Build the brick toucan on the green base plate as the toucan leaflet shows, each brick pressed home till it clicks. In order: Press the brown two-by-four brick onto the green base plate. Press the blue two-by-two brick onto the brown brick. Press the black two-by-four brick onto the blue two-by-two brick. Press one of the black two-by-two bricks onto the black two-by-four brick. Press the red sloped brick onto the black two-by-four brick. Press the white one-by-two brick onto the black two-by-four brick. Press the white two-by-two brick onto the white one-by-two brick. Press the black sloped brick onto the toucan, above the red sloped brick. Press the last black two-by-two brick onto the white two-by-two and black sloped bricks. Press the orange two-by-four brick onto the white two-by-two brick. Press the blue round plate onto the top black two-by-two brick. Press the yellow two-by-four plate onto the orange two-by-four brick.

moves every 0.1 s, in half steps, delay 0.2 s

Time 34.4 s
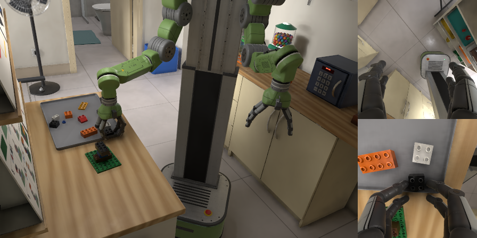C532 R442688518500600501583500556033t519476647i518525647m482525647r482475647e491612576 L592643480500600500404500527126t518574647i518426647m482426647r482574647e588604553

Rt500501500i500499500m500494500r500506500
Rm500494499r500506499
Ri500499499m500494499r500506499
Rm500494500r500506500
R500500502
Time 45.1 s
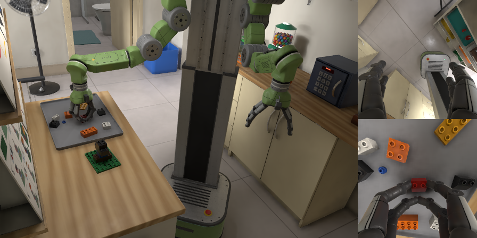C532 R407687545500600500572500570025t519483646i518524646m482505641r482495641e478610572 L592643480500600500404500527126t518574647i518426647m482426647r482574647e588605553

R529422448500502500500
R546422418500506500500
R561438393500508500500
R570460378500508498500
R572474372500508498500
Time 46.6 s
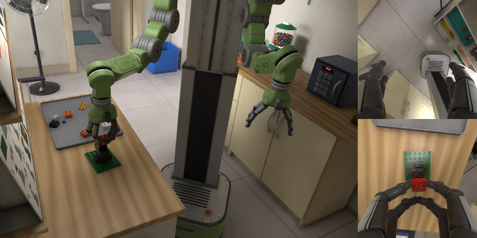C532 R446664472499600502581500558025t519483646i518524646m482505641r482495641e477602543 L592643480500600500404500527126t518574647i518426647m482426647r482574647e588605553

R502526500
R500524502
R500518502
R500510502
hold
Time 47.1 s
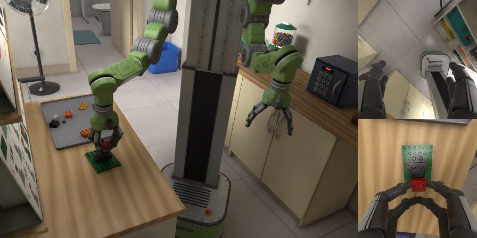C532 R447670471499600501582500558025t519483646i518524646m482505641r482495641e477603542 L592643480500600500404500527126t518574647i518426647m482426647r482574647e588605553

hold
R500498502
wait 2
R498500502498500498500
R496500502
R496502504
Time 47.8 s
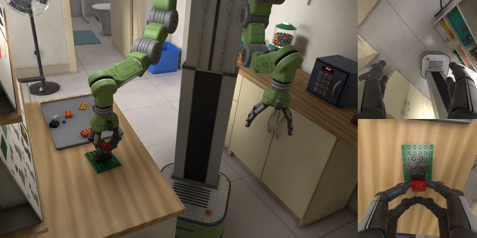C532 R446671471499600501582501558025t519483646i518524646m482505641r482495641e477603542 L592643480500600500404500527126t518574647i518426647m482426647r482574647e588605553

R498502504
R500504504
R500504502
R500504502
R500506502
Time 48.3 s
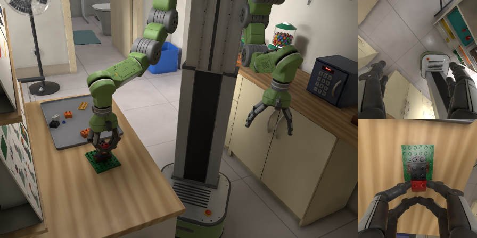C532 R446672472500600500582500558025t519483646i518524646m482505641r482495641e477604542 L592643480500600500404500527126t518574647i518426647m482426647r482574647e588605553

hold
hold
R500506504
R498512506
R498516506500500498500
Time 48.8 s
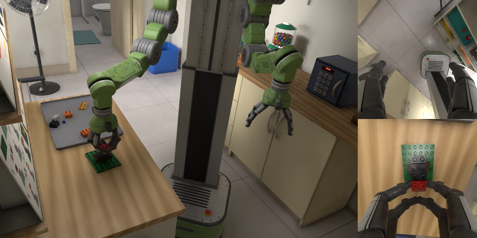C532 R446672472499600500582500558025t519483646i518524646m482505641r482495641e477604542 L592643480500600500404500527126t518574647i518426647m482426647r482574647e588605553

R498516506
R498516508
R498516508500500500500
R498518508
hold
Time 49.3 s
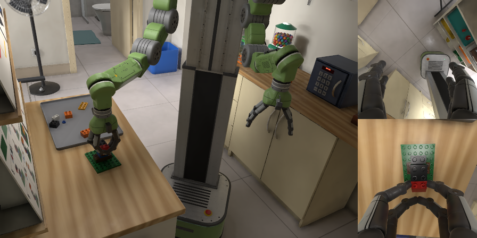C532 R446673472500600500582500557024t519483646i518524646m482505641r482495641e476604542 L593643480500600500404500527126t518574647i518426647m482426647r482574647e588605553

hold
R498512506t500521491i500468486m500482490r500518490
R500506506t500507497i500488497m500494497r500506497
R500504504t500499500i500500501m500501500r500499500
R500500502t500499500i500501500
R498498502t500499500i500501500m500501500r500499500
R500496502t500498500i500501500m500502500r500498500
R500490504t500494500i500504500m500508501r500492501
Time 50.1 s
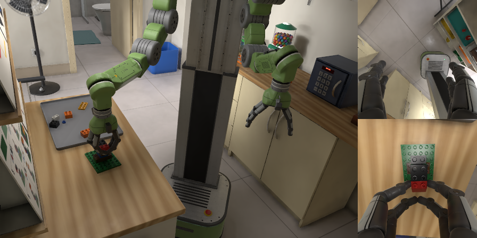C532 R446673472500600500582500557029t518481646i518527647m482507642r482493642e476604542 L592643480500600500404500527126t518574647i518426647m482426647r482574647e588605553

R496482508500506500500t500488500i500512500m500518504r500482504
R479472527500522500500t500484500i500516500m500525504r500475504
R460468548500542500500i500511500m500521503r500479503
R436478577500568500500i500504500m500514502r500486502
R417488600500590500500i500498500m500507501r500493501
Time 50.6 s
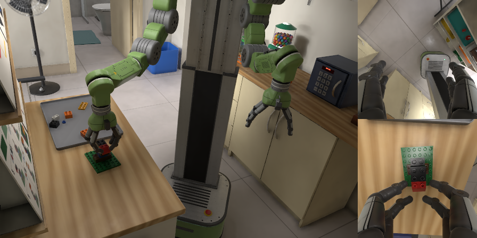C532 R443669475500600500587500549055t518467646i518539647m482526645r482474645e476604546 L592643480500600500404500527126t518574647i518426647m482426647r482574647e588605553

R408498613500600498500i500496500
R404500615502604500500r500498500
R404500615502604500500
R404500615502604500500
R404500617502606500500
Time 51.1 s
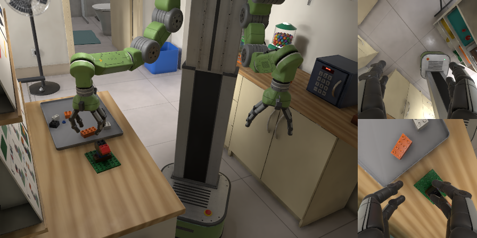C532 R421667501500600499595499470058t518463646i518538647m482536647r482464647e473608559 L592643480500600500404500527126t518574647i518426647m482426647r482574647e588605553

R402500617502606500500
R402502617502606500500
R402506617502604500500
R404514617502604500500
R408522613504600502500
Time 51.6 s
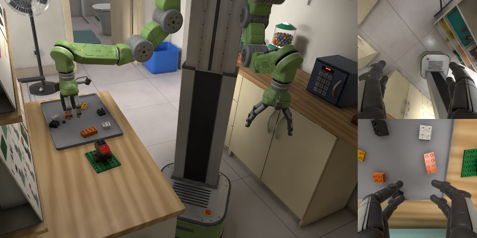C532 R396668530501600499533498406058t518463646i518537647m482536647r482463647e464609566 L592643480500600500404500527126t518574647i518426647m482426647r482574647e588605553

R421532596504586502500
R438536575502568502500
R462534546500542502500
R483528521500520502500
R498518506
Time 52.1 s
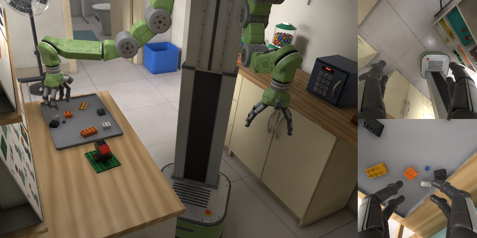C532 R376675555501600499460500408058t518463646i518537647m482536647r482463647e451607570 L592643480500600500404500527126t518574647i518426647m482426647r482574647e588605553

R502508502
R502502502
hold
hold
hold
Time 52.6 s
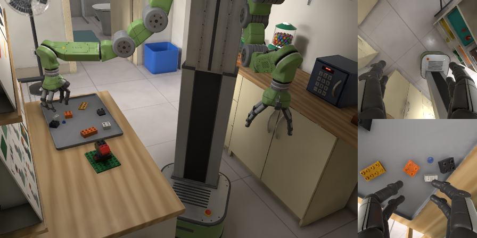C532 R375679556500600499456500410058t518463646i518537647m482536647r482463647e450607570 L592643480500600500404500527126t518574647i518426647m482426647r482574647e588605553

hold
hold
R504496500
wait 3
R502506502
R504512502
R504518502
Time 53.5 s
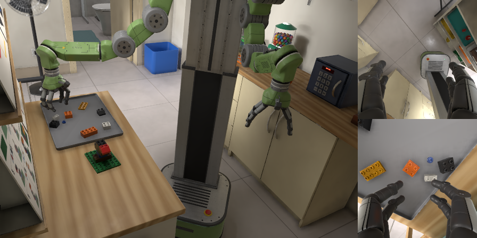C532 R375679556500600499456500410058t518463646i518537647m482536647r482463647e450607570 L592643480500600500404500527126t518574647i518426647m482426647r482574647e588605553

R502518502500500502500
R502516502
R502512500
R502508500
R502506502
